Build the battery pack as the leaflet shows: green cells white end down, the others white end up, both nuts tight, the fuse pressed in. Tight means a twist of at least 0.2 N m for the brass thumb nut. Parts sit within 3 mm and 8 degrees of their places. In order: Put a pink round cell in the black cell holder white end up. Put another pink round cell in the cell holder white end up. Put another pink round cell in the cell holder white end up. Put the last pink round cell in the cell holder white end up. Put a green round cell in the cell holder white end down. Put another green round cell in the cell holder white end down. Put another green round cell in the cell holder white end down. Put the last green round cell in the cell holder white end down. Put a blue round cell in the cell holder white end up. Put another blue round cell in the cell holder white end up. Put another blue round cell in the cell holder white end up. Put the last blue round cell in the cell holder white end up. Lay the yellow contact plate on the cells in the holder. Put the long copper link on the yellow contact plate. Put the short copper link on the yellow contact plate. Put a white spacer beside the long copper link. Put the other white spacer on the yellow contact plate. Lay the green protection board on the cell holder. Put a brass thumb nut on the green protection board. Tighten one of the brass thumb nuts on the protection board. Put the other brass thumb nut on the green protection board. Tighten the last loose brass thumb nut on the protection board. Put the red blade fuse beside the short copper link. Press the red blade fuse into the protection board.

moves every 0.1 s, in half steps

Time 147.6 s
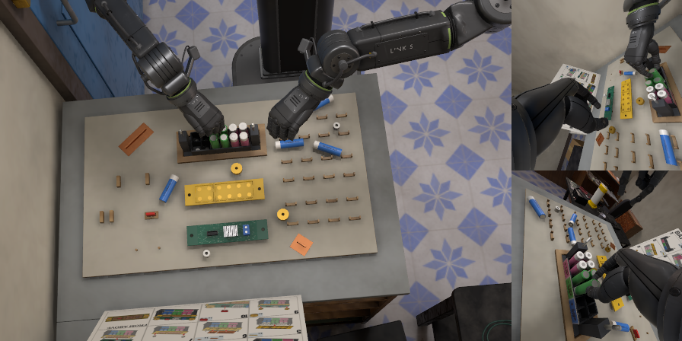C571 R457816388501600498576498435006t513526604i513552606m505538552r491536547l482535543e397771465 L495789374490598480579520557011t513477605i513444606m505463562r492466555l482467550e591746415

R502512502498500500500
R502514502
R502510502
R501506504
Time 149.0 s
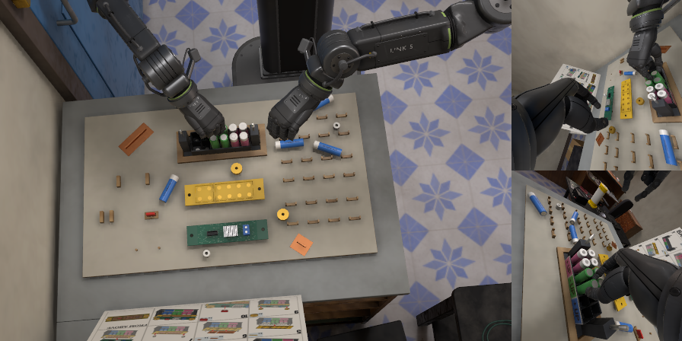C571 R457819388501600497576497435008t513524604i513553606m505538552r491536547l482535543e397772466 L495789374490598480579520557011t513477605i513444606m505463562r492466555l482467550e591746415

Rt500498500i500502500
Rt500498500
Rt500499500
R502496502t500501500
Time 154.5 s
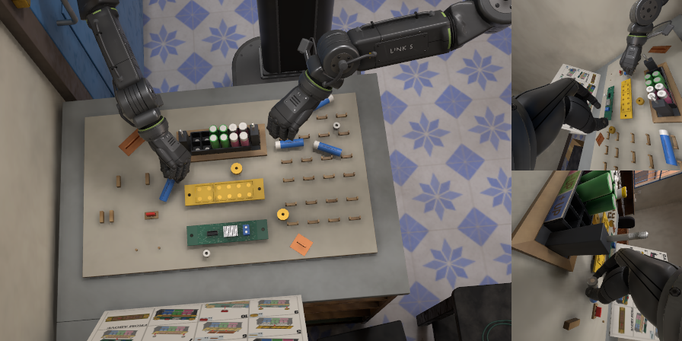C571 R433830365477583450591500458007t513524604i513552605m505536560r492533554l482533548e398771461 L495789374490598480579520557011t513477605i513444606m505463562r492466555l482467550e591746415

R502464502
R502472502
R502480502
hold
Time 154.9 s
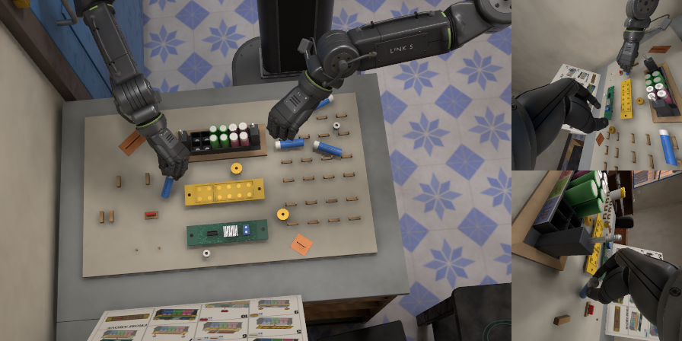C571 R433826365477583450591500458007t513524604i513552605m505536560r492533554l482533548e396769462 L495789374490598480579520557011t513477605i513444606m505463562r492466555l482467550e591746415

hold
hold
hold
Rt500508498i501493498m500500499r500501499l500500499
R504496503t501514496i502487495m500500498r500501498l500500498
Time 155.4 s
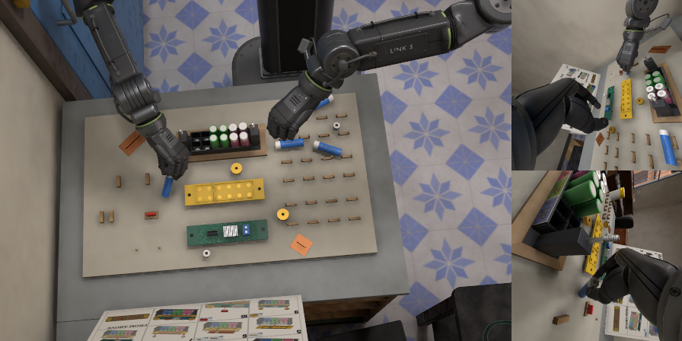C571 R433825365477583450591500458007t513524604i513552605m505536560r492534554l482533548e396769462 L495789374490598480579520557011t513477605i513444606m505463562r492466555l482467550e591746415

R504484503t501519494i503481493m500500497r500500498
R504470503502502498500t502519494r500500498l501500498
R505456505509510494500m500500497r500500498l501501498
R511448508518518489500r500500498
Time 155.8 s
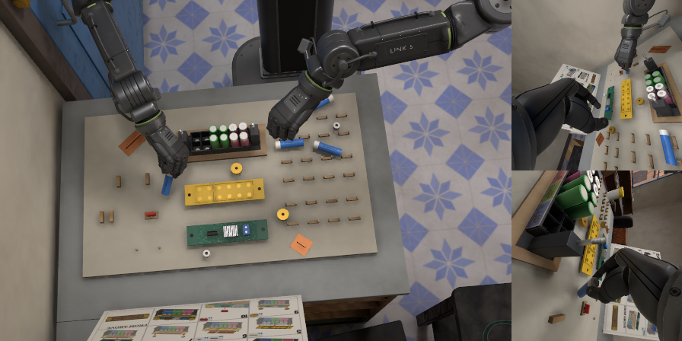C571 R434822365477584450590500457005t513526604i513551605m505537557r492534551l482533546e395768462 L495789374490598480579520557011t513477605i513444606m505463562r492466555l482467550e591746415

R519444516530526483500m500500497r500500498l500500498
R528444522537534477500
R534448527540540471500r500501498l500500498
R535454531541542467500m500501499l500501499
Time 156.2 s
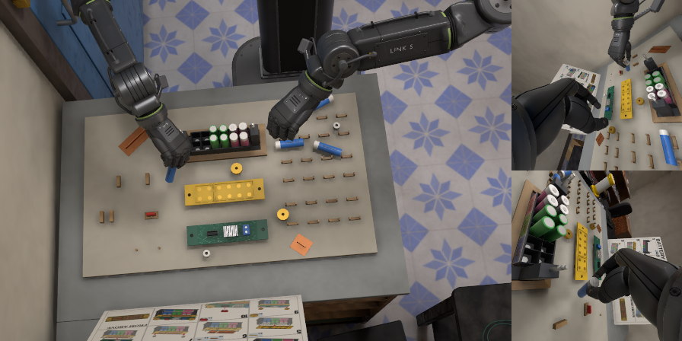C571 R438813368481594472581499441005t513526604i513551605m505537554r492534549l482534544e395768460 L495789374490598480579520557011t513477605i513444606m505463562r492466555l482467550e591746415

R534458533540544463500
R536462535539544459500
R538466538537544458500m500501499r500501499
R538468538532542459500
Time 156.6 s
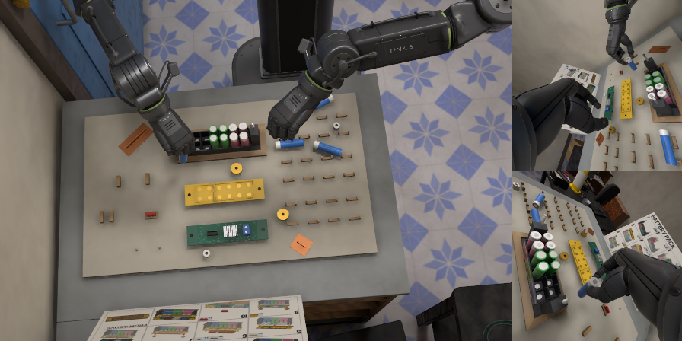C571 R443808374496600494566498425006t513526604i513551605m505538553r492535548l482535543e396769460 L495789374490598480579520557011t513477605i513444606m505463562r492466555l482467550e591746415

R536470537526536462500
R534474535521530467500
R527484530515520476500
R522492523509514483500
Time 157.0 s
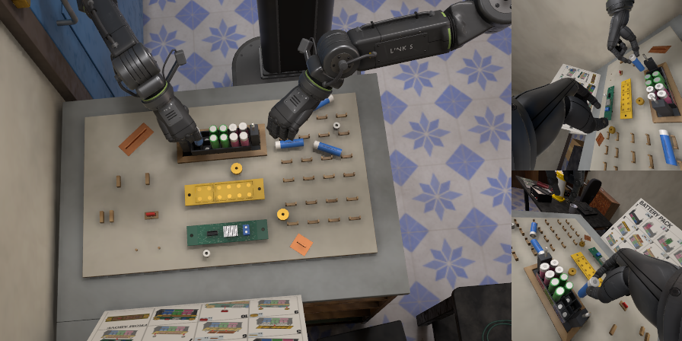C571 R449803380517598507548498413006t513526604i513551605m505538553r492536547l482535543e397771463 L495789374490598480579520557011t513477605i513444606m505463562r492466555l482467550e591746415

hold
R507498507
hold
hold
